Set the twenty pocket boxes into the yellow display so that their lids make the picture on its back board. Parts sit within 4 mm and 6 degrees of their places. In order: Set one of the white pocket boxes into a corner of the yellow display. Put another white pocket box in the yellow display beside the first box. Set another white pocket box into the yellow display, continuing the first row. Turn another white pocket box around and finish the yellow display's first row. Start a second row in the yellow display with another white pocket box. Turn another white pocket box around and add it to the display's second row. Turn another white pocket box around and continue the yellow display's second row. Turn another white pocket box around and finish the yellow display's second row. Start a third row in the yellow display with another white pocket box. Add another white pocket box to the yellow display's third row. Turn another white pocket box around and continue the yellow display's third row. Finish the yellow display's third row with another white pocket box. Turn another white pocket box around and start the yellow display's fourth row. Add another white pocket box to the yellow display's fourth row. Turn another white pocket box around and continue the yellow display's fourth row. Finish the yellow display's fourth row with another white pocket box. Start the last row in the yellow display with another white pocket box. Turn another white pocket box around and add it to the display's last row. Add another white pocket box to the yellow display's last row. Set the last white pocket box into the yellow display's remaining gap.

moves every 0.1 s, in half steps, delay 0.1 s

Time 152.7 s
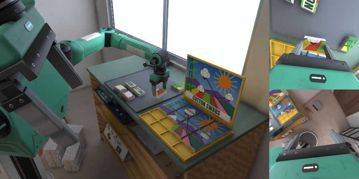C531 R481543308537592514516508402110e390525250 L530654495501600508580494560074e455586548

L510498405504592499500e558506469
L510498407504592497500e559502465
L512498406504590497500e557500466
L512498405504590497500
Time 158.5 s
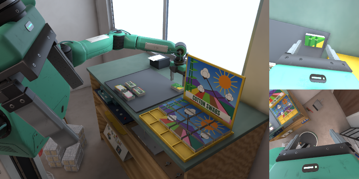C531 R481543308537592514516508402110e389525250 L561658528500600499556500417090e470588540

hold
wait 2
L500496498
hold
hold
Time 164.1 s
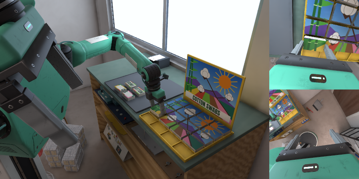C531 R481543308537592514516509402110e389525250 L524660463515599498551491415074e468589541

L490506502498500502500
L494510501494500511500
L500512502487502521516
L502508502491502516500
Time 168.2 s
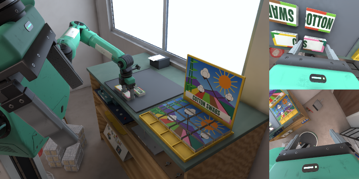C531 R481543308537592514516508402110e390525250 L483665508500600500554500416081e411577556

L500498498500500500497
hold
L498498498500500500497
L498498500
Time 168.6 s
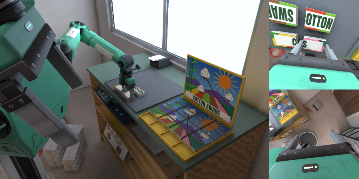C531 R481543308537592514516509402110e390525250 L484665508500600500554500416076e411577556

L498498500500500500497
hold
L498494498500500500497
L499476496
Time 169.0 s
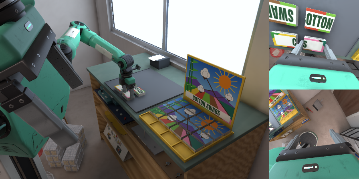C531 R481543308537592514516508402110e390525250 L484665508500600500554500416075e411577556

L503458491
L512456476
L525462455500500498500
L538474430499500496500
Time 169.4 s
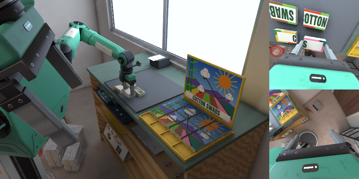C531 R480543308537592514516508402110e390525250 L485657505500600500554500416074e411577556

L548486414
L552494405501500496500
L552496403
L552498401499500496500
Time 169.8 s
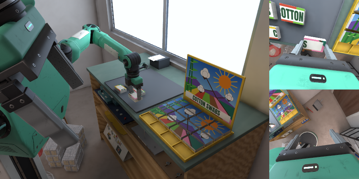C531 R481543308537592514516508402110e390525250 L496655487503600501554499416074e431582555

L552498401499502496500e622520464
L552498401499502496500e620514454
L554498403499500496500e617510447
L552500403499500496500
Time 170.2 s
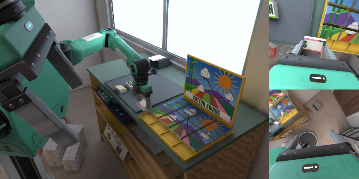C531 R481543308537592514516508402110e390525250 L507655466505600501553498415074e457586547

L552496403499500494500
L552496403
L552498403499502496500
L552498403499502496500
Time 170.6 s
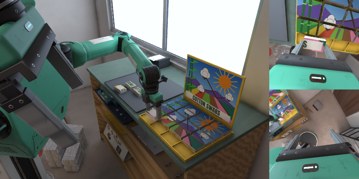C531 R481543308537592514516508402110e389525250 L519655446507600501553497415074e479589534

L552498403499502494500
L552498403
L552498403499500496500
L552498405499500496500
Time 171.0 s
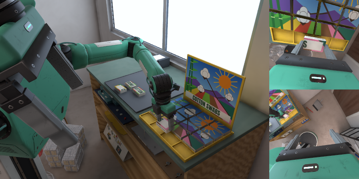C531 R481543308537592514516508402110e389525250 L530655425510600501552495415074e495592516

L551500408499500494500
L546502415
L540506426499502496500
L527506448e521498447
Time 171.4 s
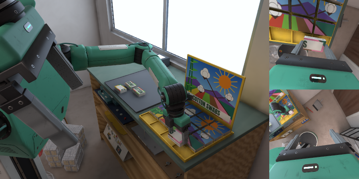C531 R481543308537592514516509402110e389525250 L541656406512599501552494415074e506593497

L515506471
L508500488
hold
hold
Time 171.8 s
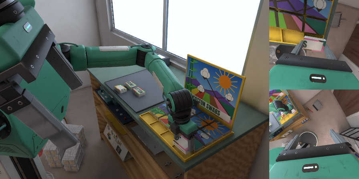C531 R481543308537592514516509402110e389525250 L544657400513599501551494414074e510593488

hold
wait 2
L497500507
hold
hold
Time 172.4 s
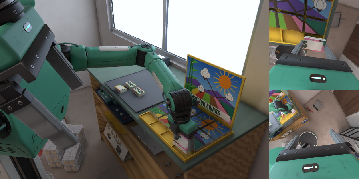C531 R481543308537592514516509402110e389525250 L544657401513599500551494414074e510593489

hold
hold
L500514502
L501528504
L501526504
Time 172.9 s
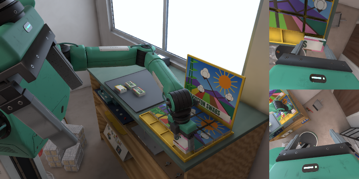C531 R481543308537592514516509402110e389525250 L544658401513599500551493414074e509594489

L498514502
L494508503
L492508503498500502500
L496510503499500514500
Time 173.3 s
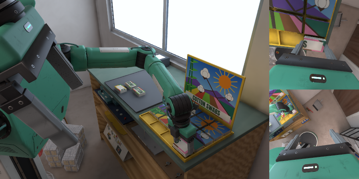C531 R481543308537592514516509402110e389525250 L544662401513599500551494414074e509596489

L500514502499500527516
L500510502500502522500
hold
L498498500
